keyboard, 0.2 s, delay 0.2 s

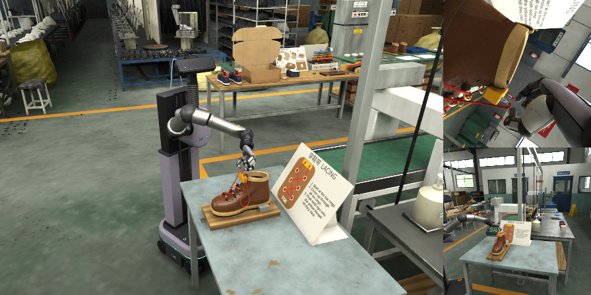R 85 733 1268, -61 42 -67, 74 0 -67, 7, tips 15 25 90, 15 53 92, 5 37 62, -8 34 55. Base. Camera 968, 0 44 90, 100 1 0

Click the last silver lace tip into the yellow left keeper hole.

> r1 s1
